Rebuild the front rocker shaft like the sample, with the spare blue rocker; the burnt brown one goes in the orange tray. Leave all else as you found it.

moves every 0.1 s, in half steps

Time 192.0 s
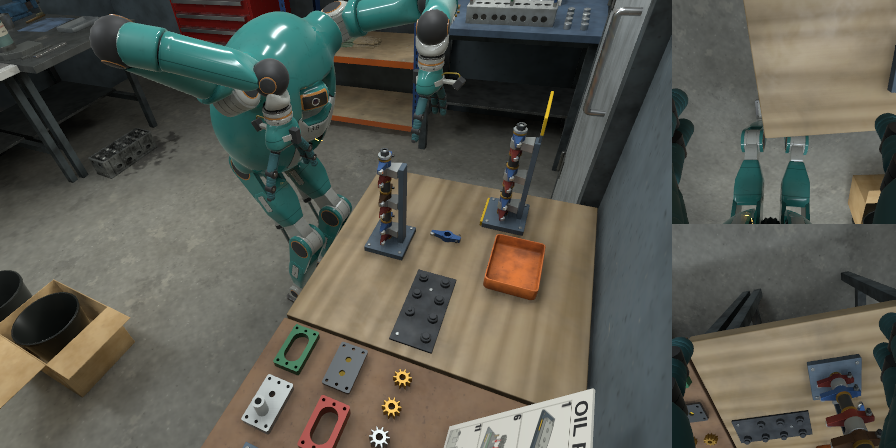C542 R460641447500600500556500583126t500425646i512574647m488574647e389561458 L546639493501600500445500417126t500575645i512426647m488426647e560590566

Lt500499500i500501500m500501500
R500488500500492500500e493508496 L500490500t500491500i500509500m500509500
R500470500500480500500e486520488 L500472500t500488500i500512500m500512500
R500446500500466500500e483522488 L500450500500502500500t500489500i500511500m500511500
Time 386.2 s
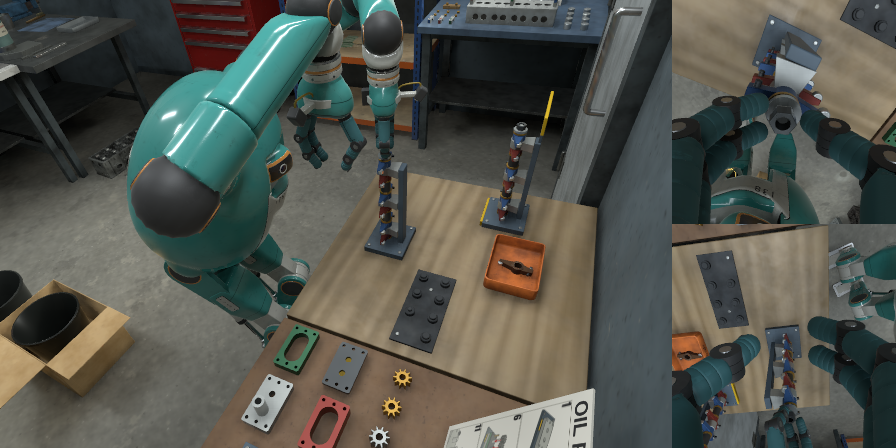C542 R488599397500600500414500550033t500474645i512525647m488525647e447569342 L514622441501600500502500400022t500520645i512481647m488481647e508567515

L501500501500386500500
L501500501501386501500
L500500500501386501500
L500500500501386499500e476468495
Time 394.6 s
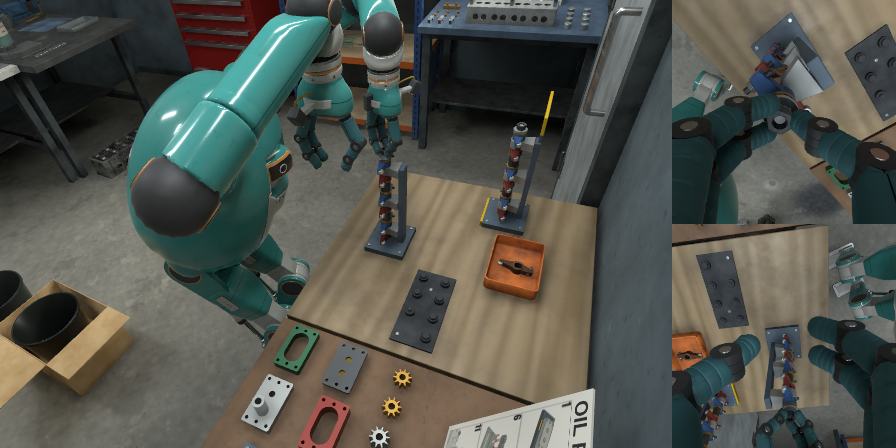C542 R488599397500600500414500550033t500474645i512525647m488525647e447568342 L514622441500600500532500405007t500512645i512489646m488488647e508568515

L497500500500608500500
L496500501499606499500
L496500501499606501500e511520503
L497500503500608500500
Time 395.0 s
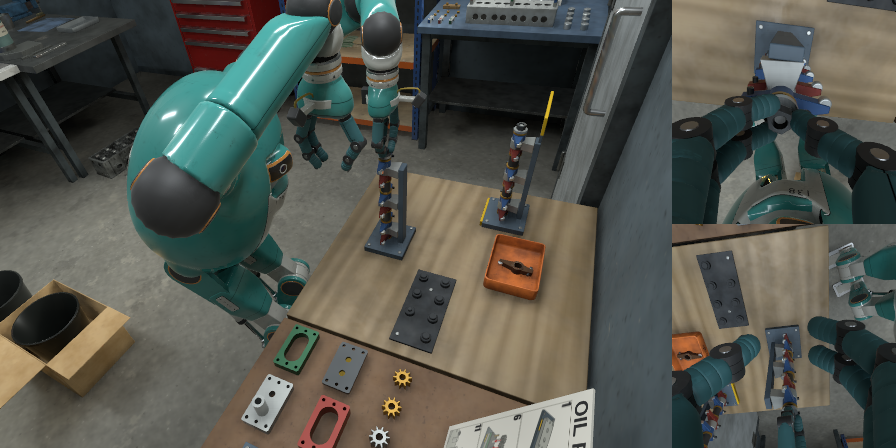C542 R488599397500600500414500550033t500474645i512525647m488525647e447568342 L513622441500600500453500412007t500512645i512489646m488488647e510571515

L497500503500608500500
L497500503499606501500
L497500503499606501500
L498500504497608500500e507516502
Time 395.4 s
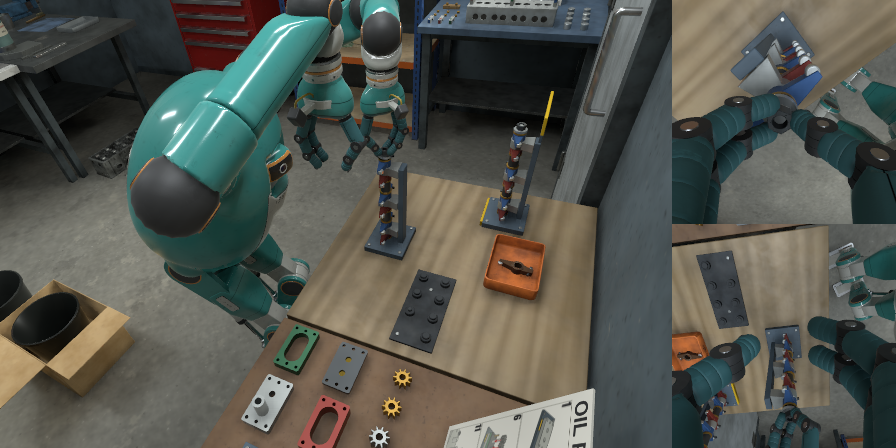C542 R488599397500600500414500550033t500474645i512525647m488525647e447568342 L513622441500600500404500473007t500512645i512489646m488488647e513577515

L500500503497608500500
L500500503500608500500
L500500503500608500500
L500500503500606500500
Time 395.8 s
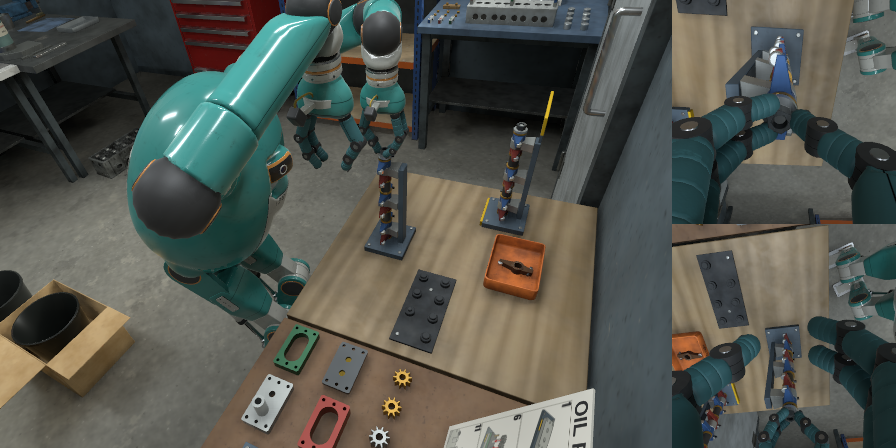C542 R488599397500600500414500550033t500474645i512525647m488525647e447569342 L513622442500600500415500552007t500512645i512489646m488488647e515581515

L501500501499606501500t500492496i500506497m500506497e500500503
L501500501499600501500t500495498i500504499m500504499
L500500500500562500500t500498500i500501500m500501500e499496501
L501498499500522500500t500501500i500499500m500499500
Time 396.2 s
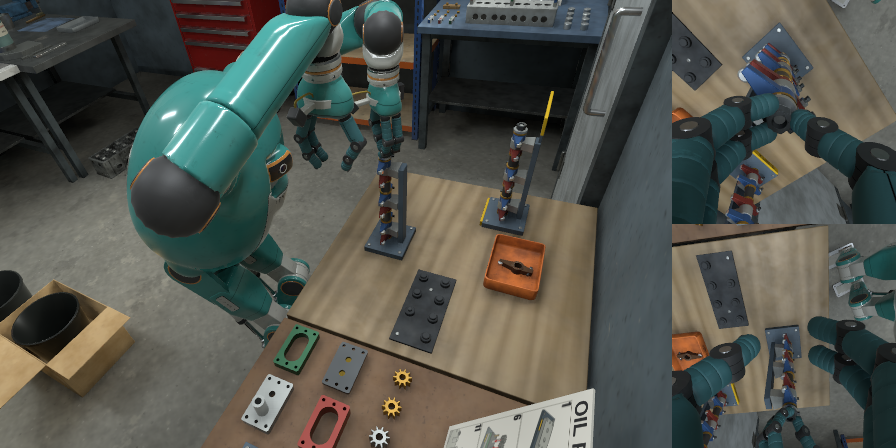C542 R488599397500600500414500550033t500474645i512525647m488525647e447568342 L514622442500600500465500594008t500513646i512488647m488488647e515582515

L500498497t500502500i500498500m500498500
L499498499500492500500t500503499i500497499m500497499
L499496499500452500500t500504500i500496500m500496500
L499498499500408500500t500505500i500495500m500495500
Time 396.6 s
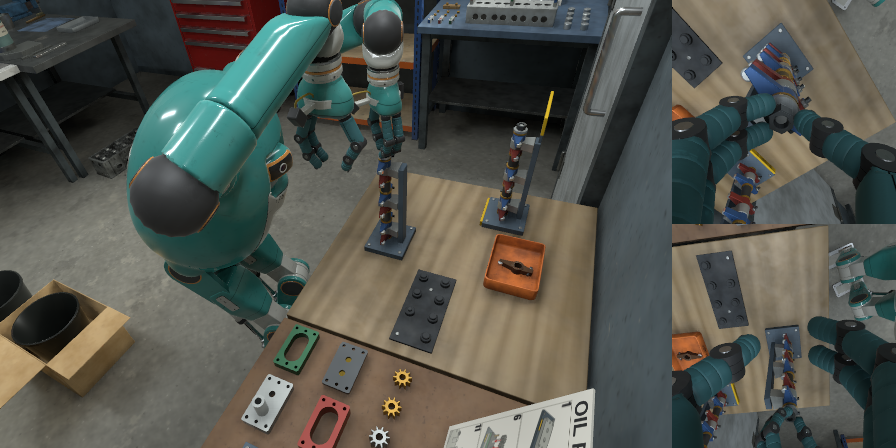C542 R488599397500600500414500550033t500474645i512525647m488525647e447568342 L513622442500600499453500588015t500516645i512485646m488484647e514581515

L500500500503388500500
L500500500503386500500m500498500e489472505
L500500500500386500500
L499498499500384500500i500499500
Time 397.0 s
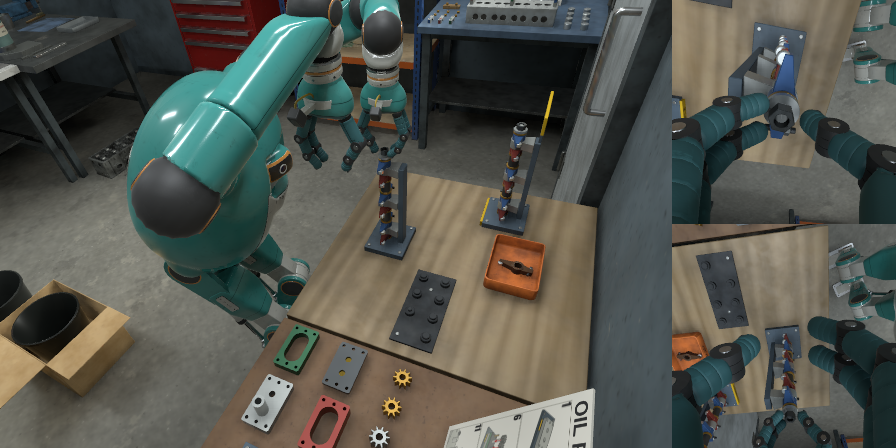C542 R488599397500600500414500550033t500474645i512525647m488525647e447569342 L513622442500600500402500522022t500520646i512482647m488481647e512576516

L500498497500384500500
L501500499501386499500e487474501
L501500499501386499500
L501500499500384500500e483468500
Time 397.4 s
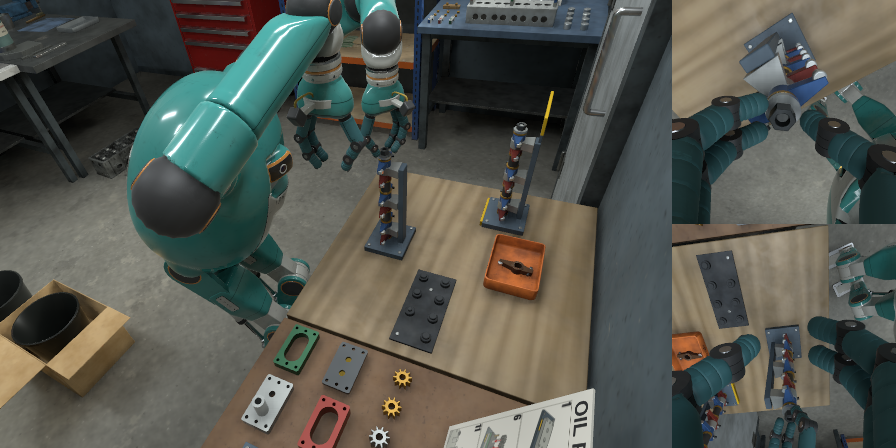C542 R488599397500600500414500550033t500474645i512525647m488525647e447569342 L513622441501600500420500439022t500520646i512481647m488481647e510570516

L501500499500384500500
L500498500501386501500
L500500500501386501500
L503500500501384499500e480470497
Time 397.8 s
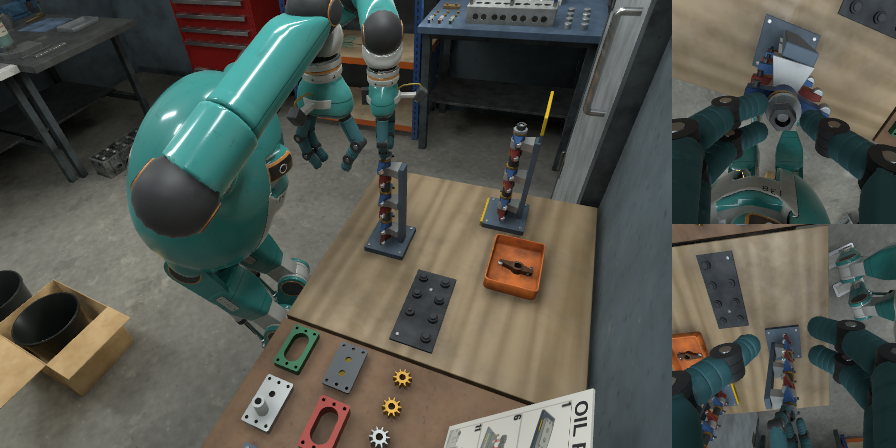C542 R488599397500600500414500550033t500474645i512525647m488525647e447569342 L513622441500600500495500400022t500520646i512481647m488481647e506564515

L503500500501384499500
L500500500500386500500
L500500500500386500500e476470495
L501500501500386500500
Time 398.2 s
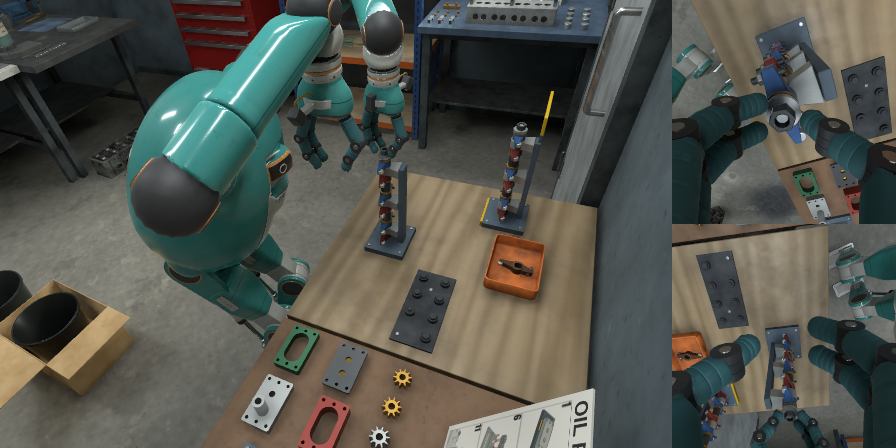C542 R488599397500600500414500550033t500474645i512525647m488525647e447568342 L514622441500600500574500433022t500520646i512481647m488481647e501558514

L501500501501386501500
L501500501501386501500e472470488
L501500501501384499500
L499500501501384499500
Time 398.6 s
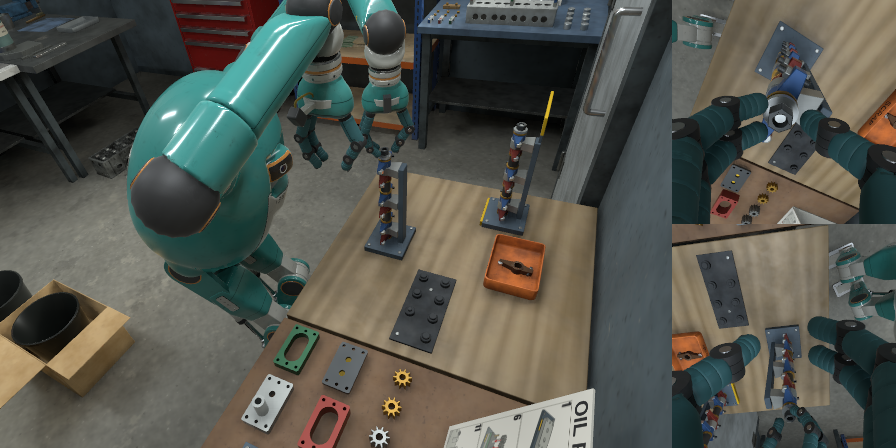C542 R488599397500600500414500550033t500474645i512525647m488525647e447568342 L514622442500600501599500513022t500520646i512481647m488481647e495551512

L499500501500386500500
L501500501500386500500t500495500i500504500m500505500
L500502503501388501500i500505500e480486491
L500500503500396500500t500494500i500505500m500506500
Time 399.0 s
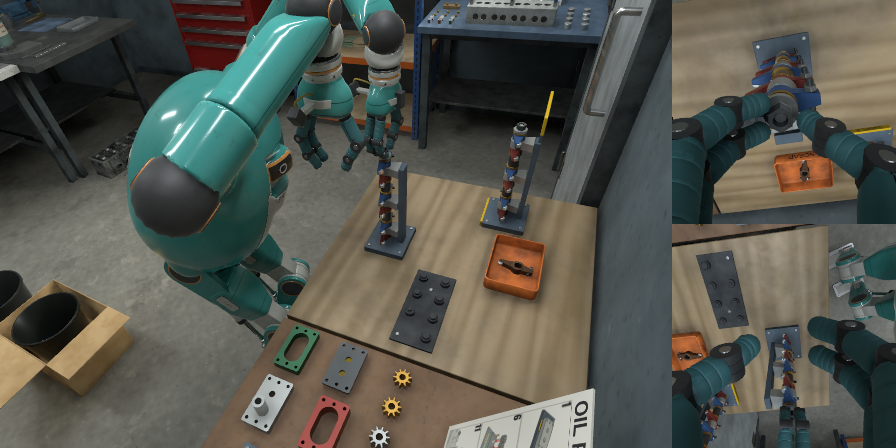C542 R488599397500600500414500550033t500474645i512525647m488525647e447568342 L514622442499600500554500584016t500517646i512484647m488484647e490546510

L500500503500432500500t500494500i500505500m500506500
L500498500500474500500t500494500i500501500m500506500
Lt500499499i500502499m500501499
Lt500495497i500505498m500504498
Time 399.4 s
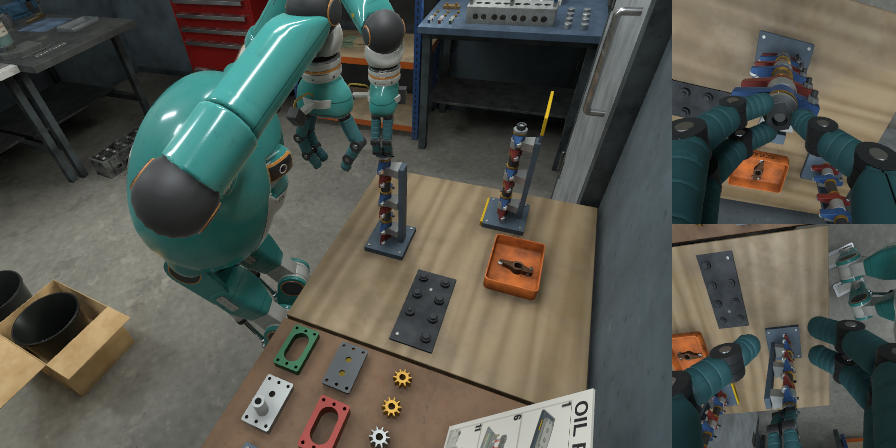C542 R488599397500600500414500550033t500474645i512525647m488525647e447569342 L514622442499600500526500597010t500513646i512485647m488488647e487545509

L500502500500506500500t500492496i500508497m500506497
L499502501500542500500e539528521
L499500501500586500500e573560536
L501500501499606501500t500492497
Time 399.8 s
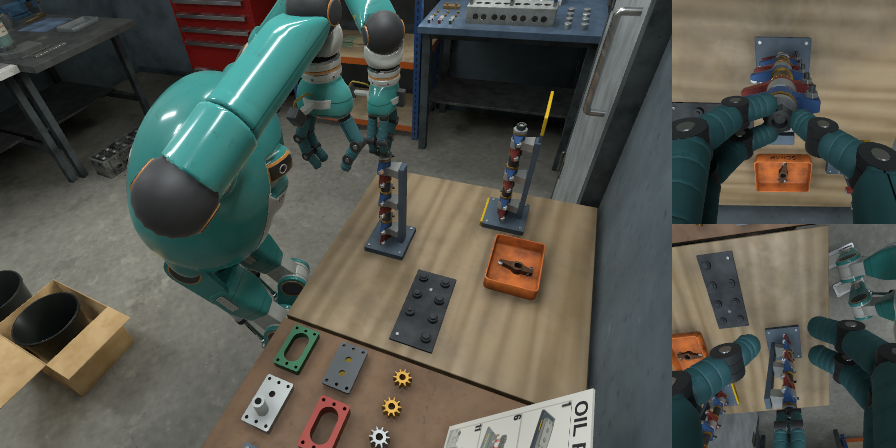C542 R488599397500600500414500550033t500474645i512525647m488525647e447569342 L514622442500600500556500583007t500512645i512487646m488489646e495551513

L501500499500608500500t500491496m500506497
L499500499500610500500t500491496i500507497m500507497
L499500499500610500500m500508497
L500500500500610500500t500490496i500507498
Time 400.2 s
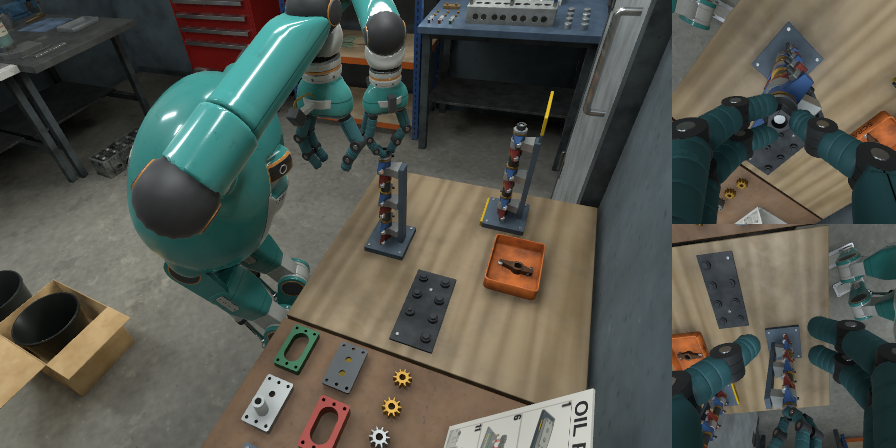C542 R488599397500600500414500550033t500474645i512525647m488525647e447569342 L514622442500600501599500516007t500512645i512487646m488489646e502559515

L499500499500610500500
L499500499499610501500
L499500499499610501500
L499500499500610500500
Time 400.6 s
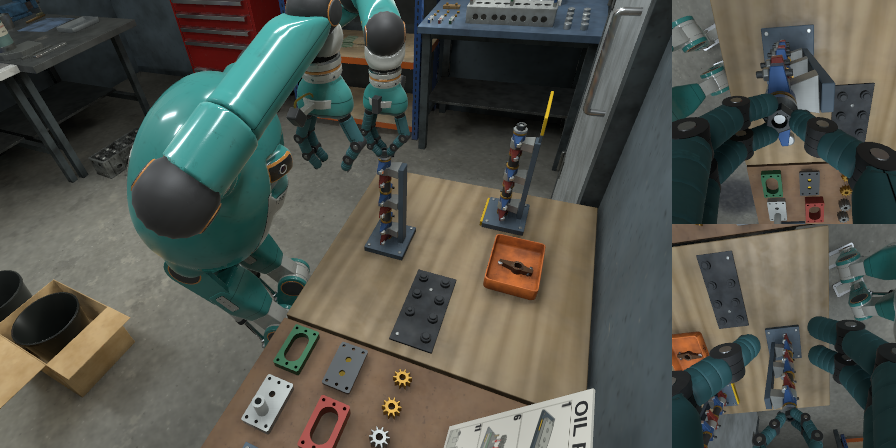C542 R488599397500600500414500550033t500474645i512525647m488525647e447569342 L514622441500600500578500437006t500512645i512488646m488489646e507566515

L497500500499610499500e508512500
L499500501497608500500
L499500501499608501500
L499500501500610500500e510520499
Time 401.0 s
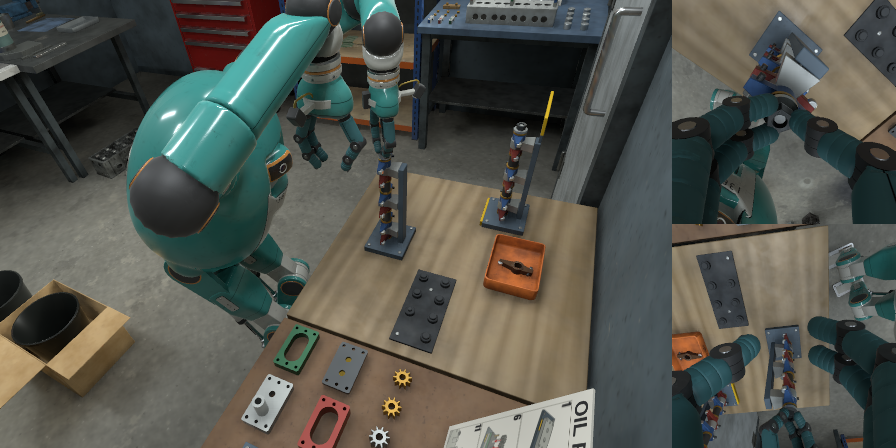C542 R488599397500600500414500550033t500474645i512525647m488525647e447568342 L514622441500600500507500400006t500512645i512488646m488489646e510570515

L499500501499610499500
L499500501499610499500
L499500501500608500500
L499500501499608501500
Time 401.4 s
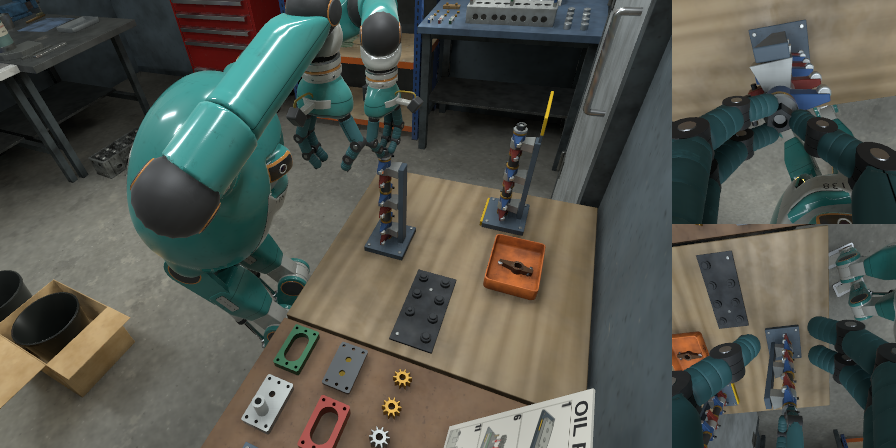C542 R488599397500600500414500550033t500474645i512525647m488525647e447569342 L513622441501600500431501428006t500512645i512488646m488489646e512575515

L499500501499610501500e508520500
L499500501500610500500
L499500501500610500500
L499500501499610501500
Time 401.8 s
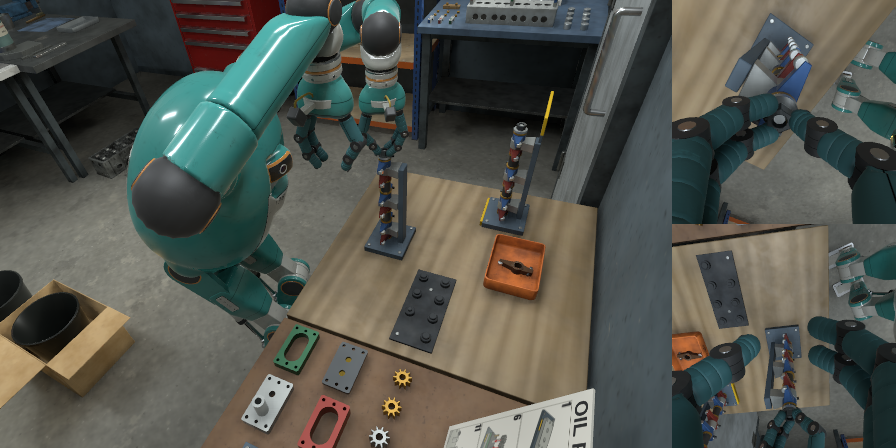C542 R488599397500600500414500550033t500474645i512525647m488525647e447569342 L513622442500600500400500503006t500512645i512488646m488489646e514580515

L500500503499610501500e507518502
L501500501499608501500e498498504
L500500500499604499500t500492497i500505498m500505498
L500500500499568499500t500497499i500502499m500502499
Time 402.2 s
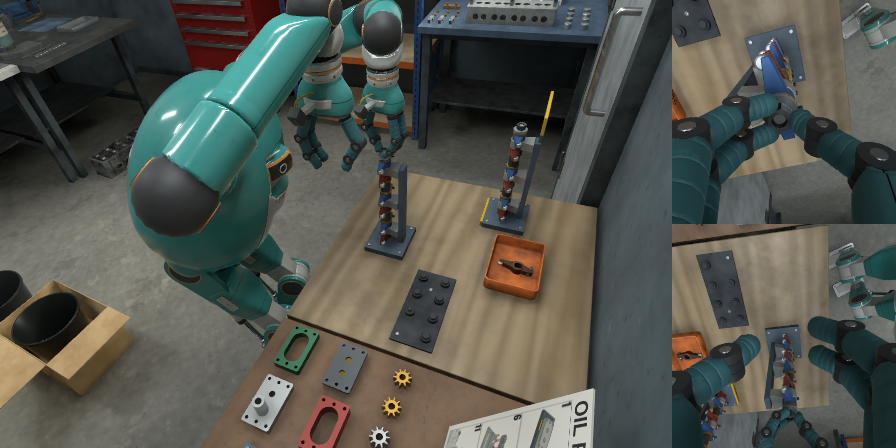C542 R488599398500600500414500550033t500474645i512525647m488525647e447568342 L513622442500600499433500574006t500512645i512487646m488489646e515582515

L500498497500526500500t500501500i500499500m500499500
Lt500502500i500498500m500498500
L500498497500494500500t500503500i500497500m500497500
L499498499501456501500t500503500i500496500m500496500e494484503
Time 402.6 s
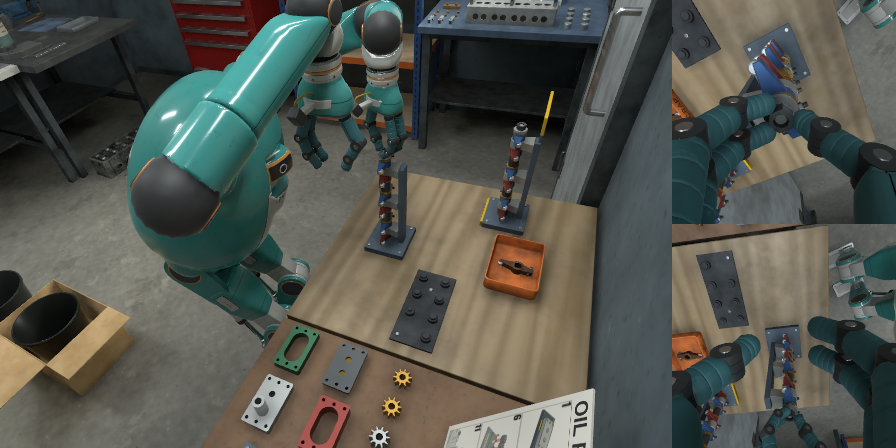C542 R488599397500600500414500550033t500474645i512525647m488525647e447568342 L513622442500600499441500581012t500515646i512485646m488487646e515582515

L499500499501412501500t500505499i500495500m500494500
L501498499500390500500t500504500i500497500
L501500499500386500500
L500500500501386499500m500499500e489472503
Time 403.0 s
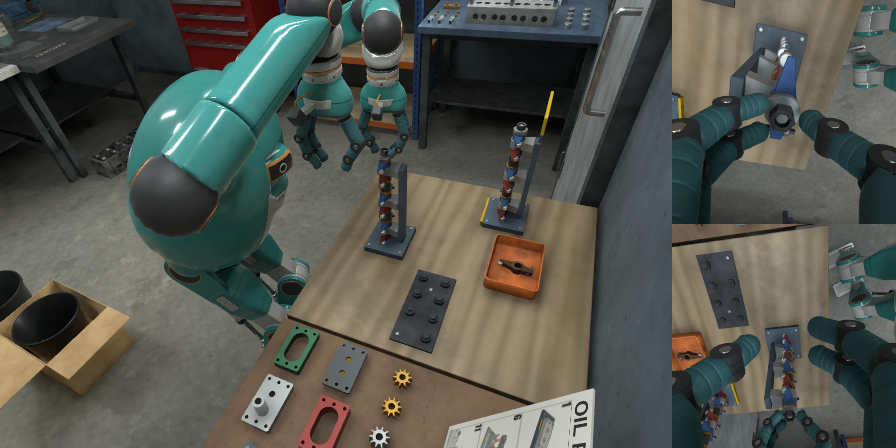C542 R488599397500600500414500550033t500474645i512525647m488525647e447568342 L513622442500600499402500518021t500520646i512481647m488481646e513578515

L499500499503386500500
L501498499501386501500
L503498500500386500500
L503500500501386499500e486472502
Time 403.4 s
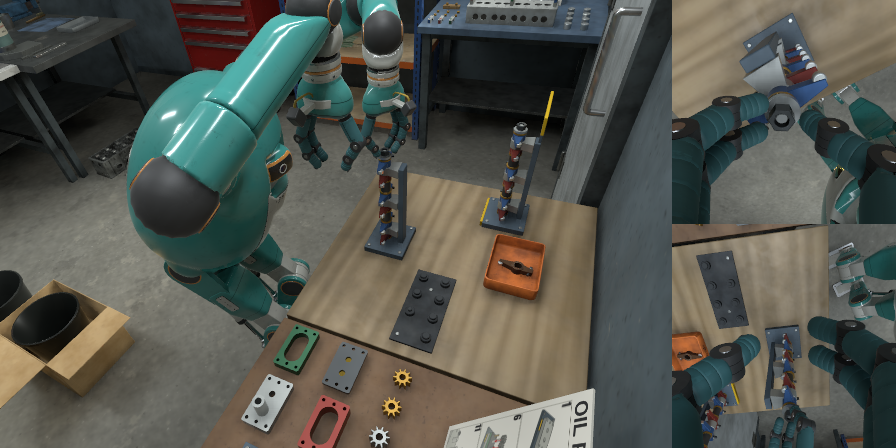C542 R488599397500600500414500550033t500474645i512525647m488525647e447568342 L513622441500600500422500437022t500520646i512481647m488481646e511572516

L501502499501386499500
L501500499500384500500
L500500500500386500500e482468501
L501500501500386500500
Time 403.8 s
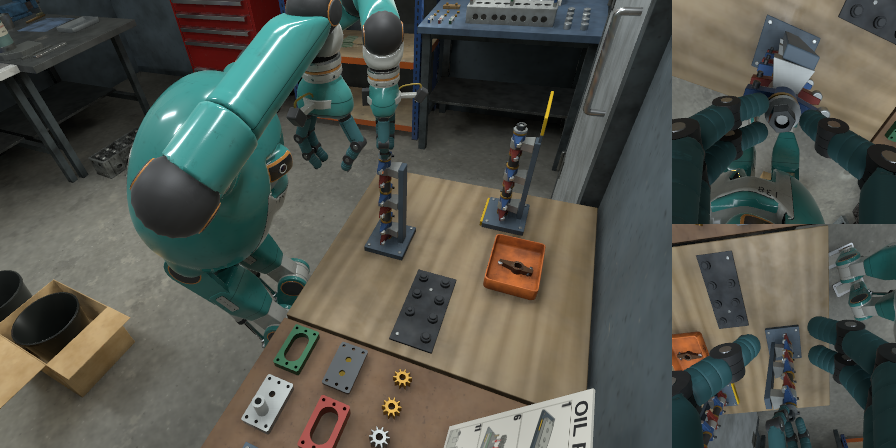C542 R488599397500600500414500550033t500474645i512525647m488525647e447568342 L514622441501600500498500400022t500520646i512481647m488481646e507566516

L501498501500386500500
L501500501501386501500
L501500501503386500500
L501500501503386500500e475468494
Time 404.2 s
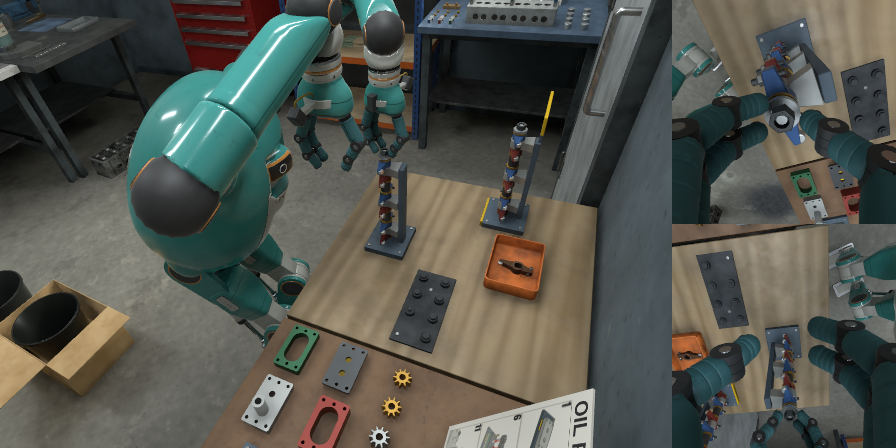C542 R488599397500600500414500550033t500474645i512525647m488525647e447568342 L514622442500600501575500434022t500520646i512481647m488481646e504560515

L499500501500386500500
L499500501500386500500
L500500503501386499500
L501500501501386499500e469468488
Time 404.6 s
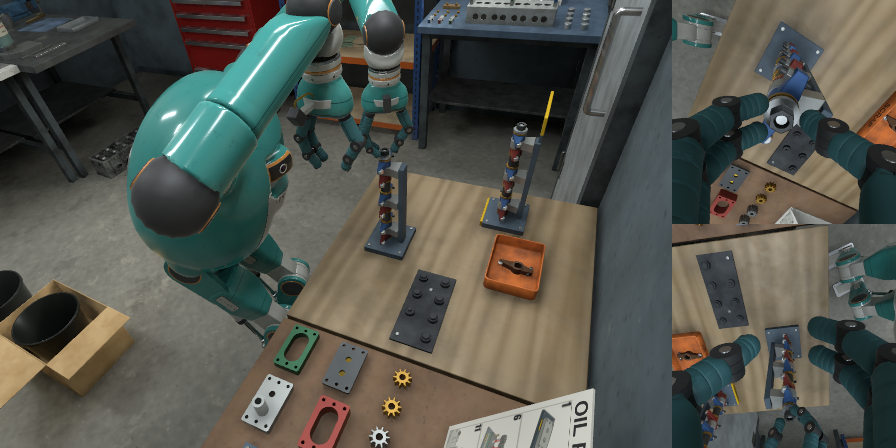C542 R488599397500600500414500550033t500474645i512525647m488525647e447569342 L514622442500600501599500515022t500520646i512481647m488481646e498554514

L500502500500386500500t500496500i500503500m500503500
L499500501500386500500t500495500i500505500m500505500
L498500504501392501500t500494500
L500500503500430500500t500494500i500505500m500505500
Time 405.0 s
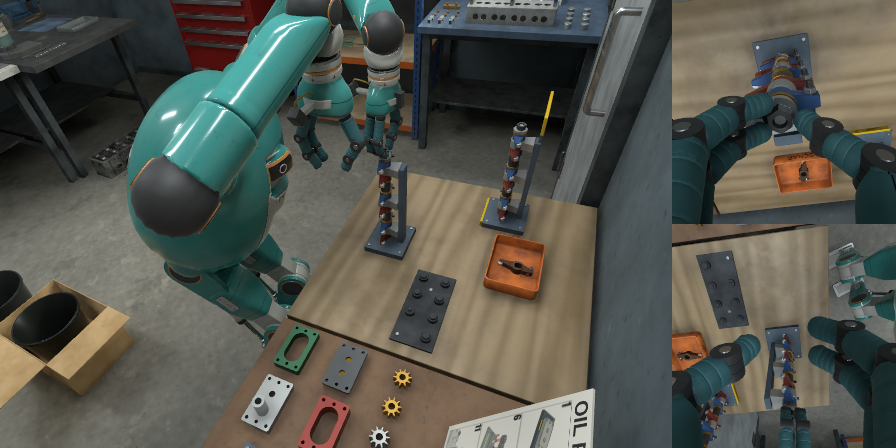C542 R488599397500600500414500550033t500474645i512525647m488525647e447568342 L514622442499600500554500584014t500515646i512485647m488484647e491548511

L501500501500474500500t500495500i500505500m500501500
Lt500499500i500501500m500501500
L500500500500500500500t500496498i500503499m500504499
Lt500492496i500506497m500508497
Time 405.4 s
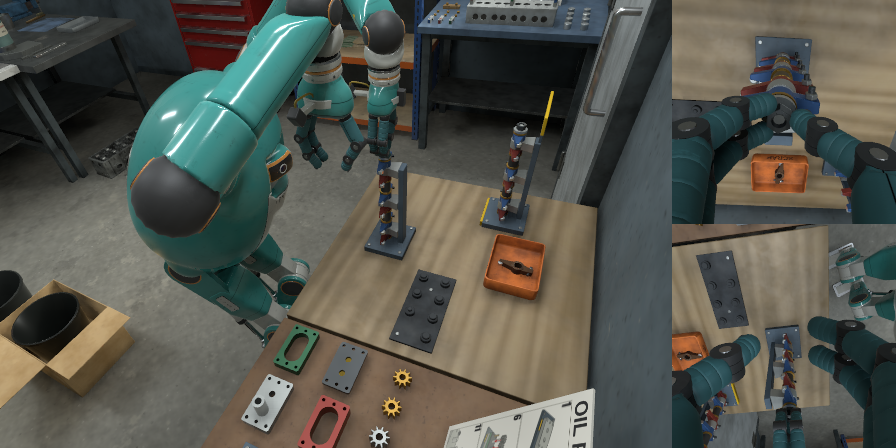C542 R488599397500600500414500550033t500474645i512525647m488525647e447568342 L514622442499600500544500590009t500512646i512487647m488485647e490547511

L500500500500506500500t500491496
L500500500500544500500t500489495i500508497m500509497e536532515
L501500499500588500500t500488495i500508497m500509497e567564527
L503500497499610501500t500487494m500509496
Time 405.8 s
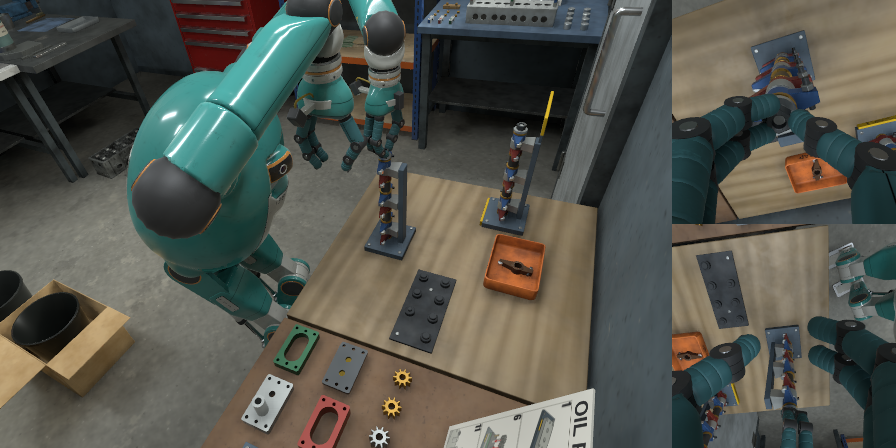C542 R489599397500600500414500550033t500474645i512525647m488525647e447569342 L514622442499600501578500562006t500511645i512489646m488487646e498554514

L502500496499616501500t500486493i500509496m500510495
L500500497499616499500t500485493i500510496m500512495
L500500497499614499500t500485492
L497500497500614500500
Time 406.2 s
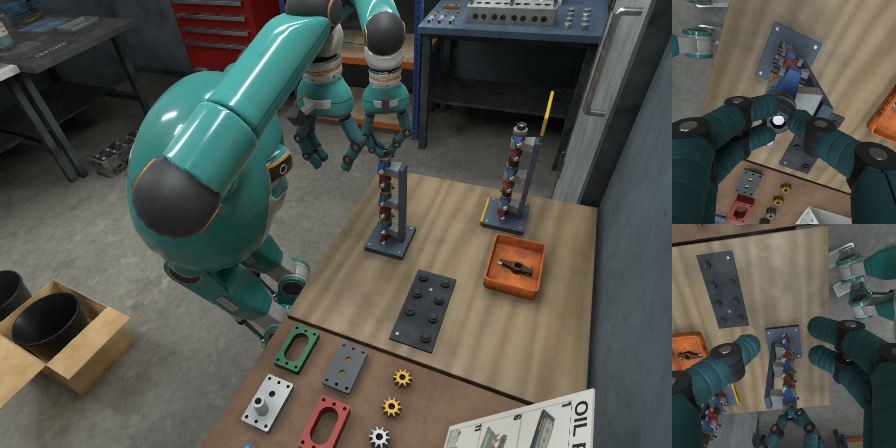C542 R488599397500600500414500550033t500474645i512525647m488525647e447569342 L515622442500600500598500480006t500511645i512489646m488487646e504562515

L497500497500616500500
L497500497499616501500
L496500498499614501500e513520499
L496500498500614500500e506510500
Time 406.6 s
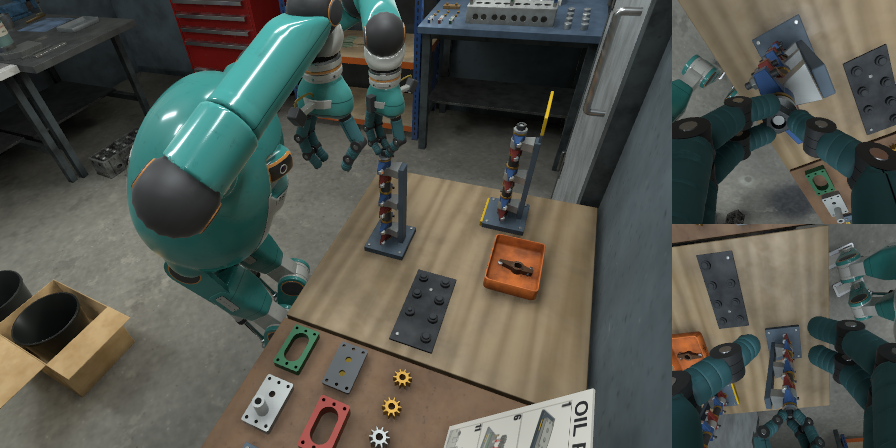C542 R488599397500600500414500550033t500474645i512525647m488525647e447569342 L514622441500600500548500412006t500511645i512489646m488487646e508568515

L494500500500616500500
L496500501500616500500
L496500501499614501500
L497500503497614500500e510518505
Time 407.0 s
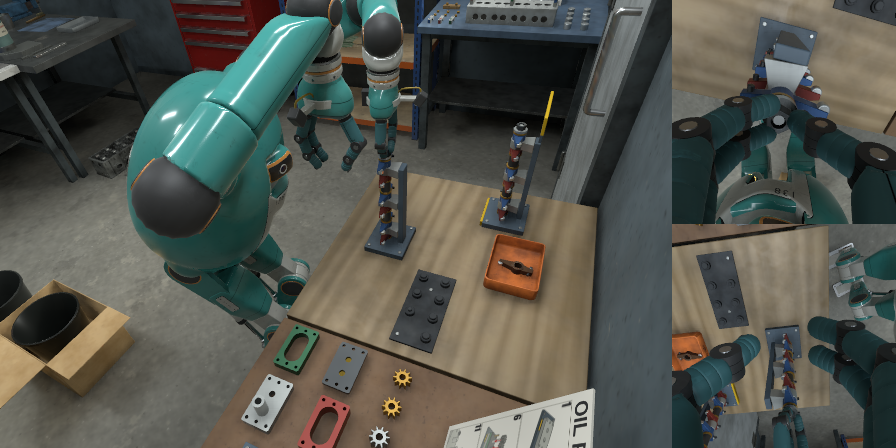C542 R488599397500600500414500550033t500474645i512525647m488525647e447569342 L513622441500600500464500407006t500511645i512489646m488488646e511573515

L497500503497616500500
L497500503500616500500
L498500504500614500500
L498500504499614501500
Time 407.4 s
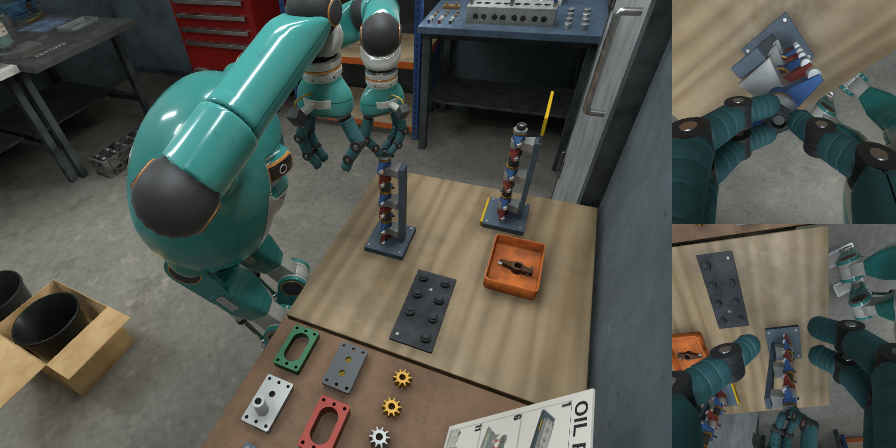C542 R488599397500600500414500550033t500474645i512525647m488525647e447569342 L513622441501600500405500468005t500511645i512489646m488488646e513578515

L500500503499614501500
L500500503499616501500e507520499
L500500503497610500500e503506503
L501500501500572500500
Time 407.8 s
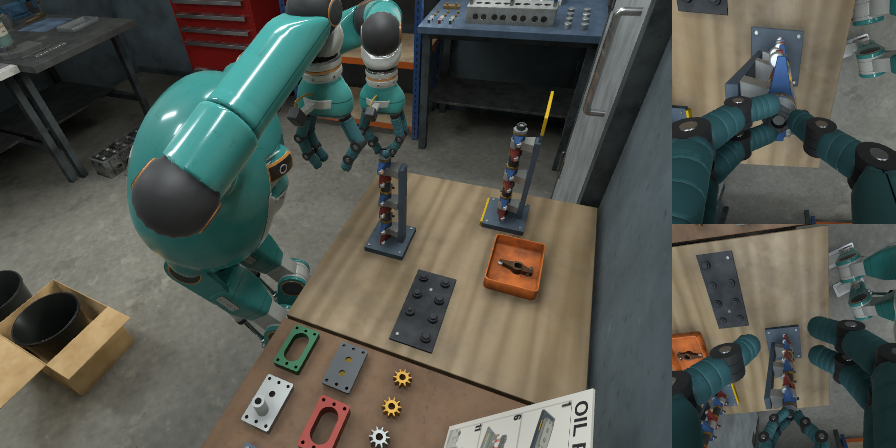C542 R488599397500600500414500550033t500474645i512525647m488525647e447569342 L513622442500600499412500547005t500511645i512489646m488488646e515582515

L500500500500526500500
L500500500
hold
L500500500500506500500
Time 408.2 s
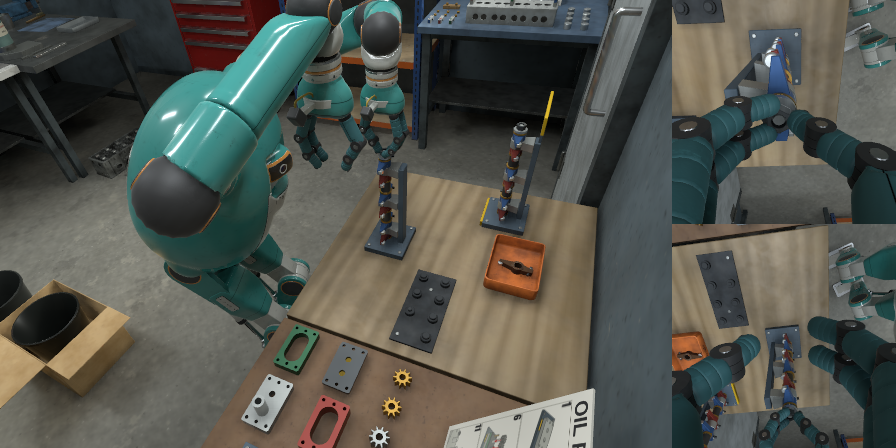C542 R488599397500600500414500550033t500474645i512525647m488525647e447569342 L513622442500600499414500552005t500511645i512489646m488488646e515582515

L500500500500536500500
L501500501500566500500e496488504
L501500501500554500500
Li500511495m500509496
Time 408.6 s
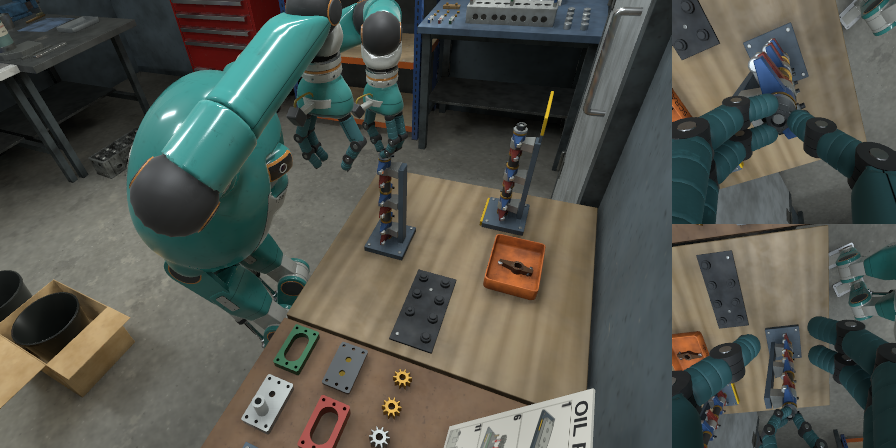C542 R488599398500600500414500550033t500474645i512525647m488525647e447568342 L513622442500600499437501577006t500511645i512488646m488489646e514580516

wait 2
Lt500488494i500510496m500507497
L500498497t500495498i500504499m500503499
L500496497t500501500i500499500m500499500
L499494499t500502500i500498500m500498500
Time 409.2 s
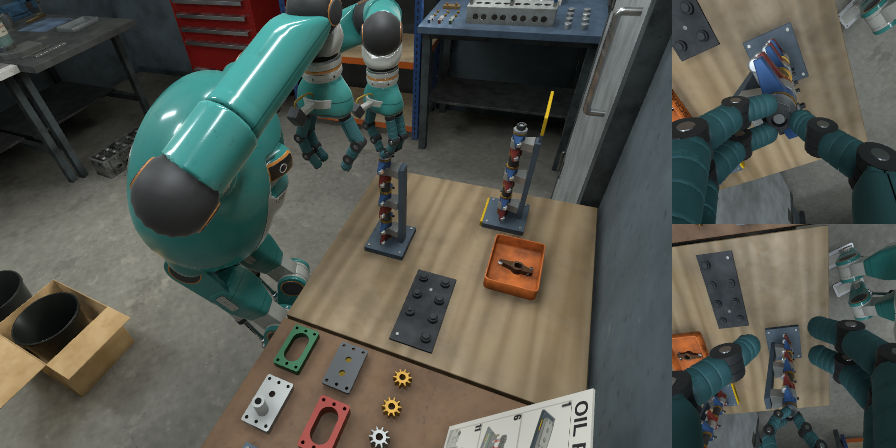C542 R488599398500600500414500550033t500474645i512525647m488525647e447568342 L513622442500600500437500577008t500513645i512487646m488488646e514581515

L499490499500498500500t500502500i500497500m500496500
L499484499500494500500t500503500i500496500m500496500
L499482499500492500500t500511500i500490500m500489500
L501480501500488500500t500511500m500491500
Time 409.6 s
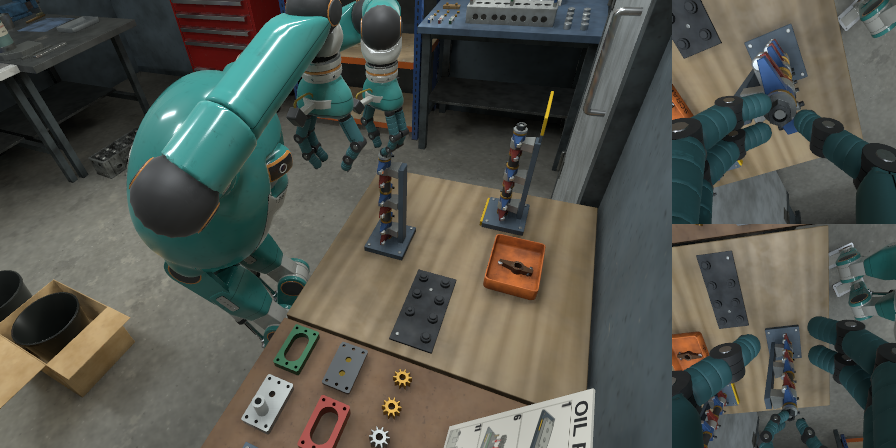C542 R488599397500600500414500550033t500474645i512525647m488525647e447568342 L513619442500600500434500575019t500518645i512482646m488482646e514579515

L498468504500480500500
L494454511500472500500
L478450535500458500500e485460531
L460454560501446501500e484458559
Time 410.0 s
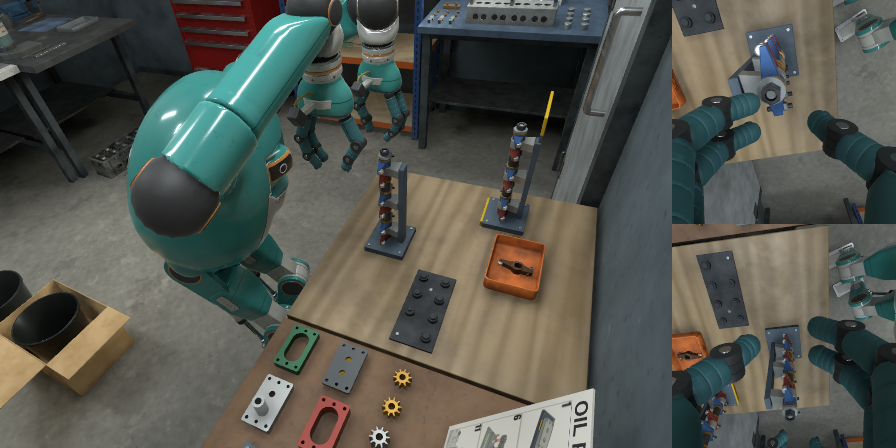C542 R488599397500600500414500550033t500474645i512525647m488525647e447569342 L511611446500600499419500558033t500526645i512475646m488476646e511573518

L450464575501446501500e484464570
L450474575500452500500e484472573
L460484560501460501500e484480559
L471488542501472501500
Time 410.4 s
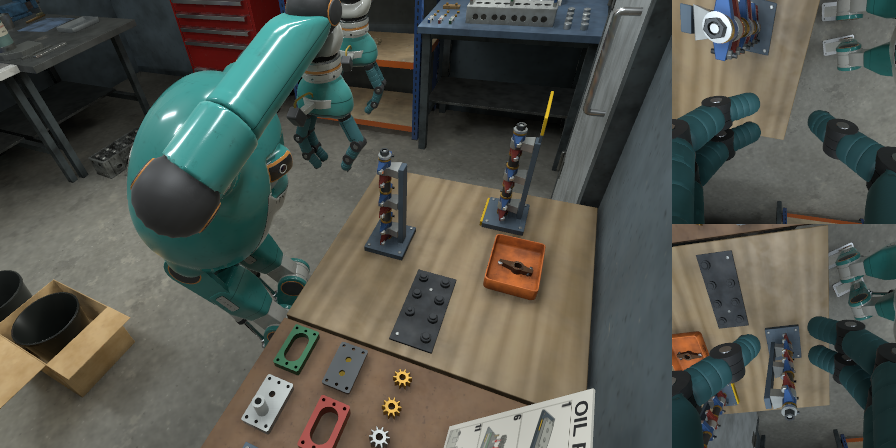C542 R488599398500600500414500550033t500474645i512525647m488525647e447569342 L501605461501600499403501525033t500526645i512475646m488476646e508566533

L485494522501486501500
hold
hold
hold
